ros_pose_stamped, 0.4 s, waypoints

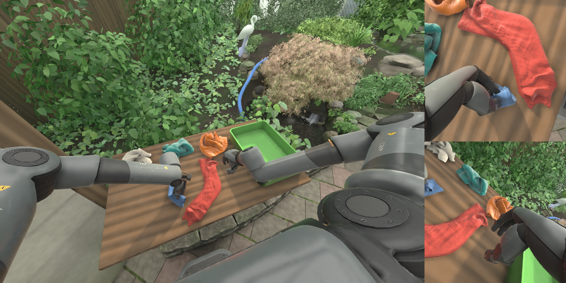R 469 -240 133, -1 0 -100, 100 9 -1, 45, tips 16 16 124, 26 77 125, 6 78 125, -15 78 121. L 441 38 57, -53 36 -77, -64 43 64, 3, tips 17 -39 122, 25 -59 124, 6 -59 124, -13 -55 121. Base. Camera 125 -27 746, 64 -23 -73, -33 -94 0
right_pose: {position: {x: 0.4693, y: -0.2395, z: 0.1332}, orientation: {x: -0.675, y: -0.738, z: 0.003, w: 0.002}}
right_gripper: {position: 0.0448}
right_thumb: {thumb_x: 0.0164, thumb_y: 0.0163, thumb_z: 0.1237}
right_index: {index_x: 0.0263, index_y: 0.0774, index_z: 0.1247}
right_middle: {middle_x: 0.0056, middle_y: 0.0778, middle_z: 0.1250}
right_ring: {ring_x: -0.0153, ring_y: 0.0778, ring_z: 0.1210}
left_pose: {position: {x: 0.4406, y: 0.0376, z: 0.0571}, orientation: {x: 0.442, y: -0.831, z: -0.300, w: 0.157}}
left_gripper: {position: 0.0032}
left_thumb: {thumb_x: 0.0170, thumb_y: -0.0391, thumb_z: 0.1223}
left_index: {index_x: 0.0246, index_y: -0.0586, index_z: 0.1241}
left_middle: {middle_x: 0.0056, middle_y: -0.0591, middle_z: 0.1238}
left_ring: {ring_x: -0.0133, ring_y: -0.0551, ring_z: 0.1213}
base: {forward: 0.0000, left: 0.0000, turn_left: 0.000}

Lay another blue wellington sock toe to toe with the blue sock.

right_pose: {position: {x: 0.4695, y: -0.2394, z: 0.1332}, orientation: {x: -0.669, y: -0.743, z: 0.003, w: 0.002}}
right_gripper: {position: 0.0451}
right_thumb: {thumb_x: 0.0166, thumb_y: 0.0166, thumb_z: 0.1237}
right_index: {index_x: 0.0262, index_y: 0.0772, index_z: 0.1247}
right_middle: {middle_x: 0.0056, middle_y: 0.0769, middle_z: 0.1249}
right_ring: {ring_x: -0.0152, ring_y: 0.0773, ring_z: 0.1210}
left_pose: {position: {x: 0.4604, y: 0.0314, z: 0.0527}, orientation: {x: 0.512, y: -0.752, z: -0.343, w: 0.234}}
left_gripper: {position: 0.0000}
left_thumb: {thumb_x: 0.0183, thumb_y: -0.0478, thumb_z: 0.1194}
left_index: {index_x: 0.0246, index_y: -0.0532, index_z: 0.1224}
left_middle: {middle_x: 0.0056, middle_y: -0.0556, middle_z: 0.1228}
left_ring: {ring_x: -0.0133, ring_y: -0.0541, ring_z: 0.1213}
